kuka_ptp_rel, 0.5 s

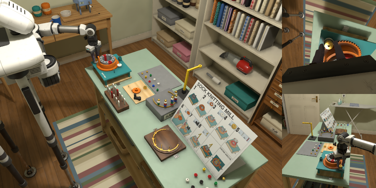R joints -92 108 83 121 71 87 -146, 593 197 109, 0 0 -100, 89 46 0, 29. Torso joints 546. Base. Camera 179 -1167 1083, 36 62 -69, 86 -50 0

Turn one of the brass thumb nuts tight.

PTP_REL {A1 -0.03, A2 1.19, A3 1.67, A4 0.34, A5 -0.13, A6 -2.01, A7 -14.50}
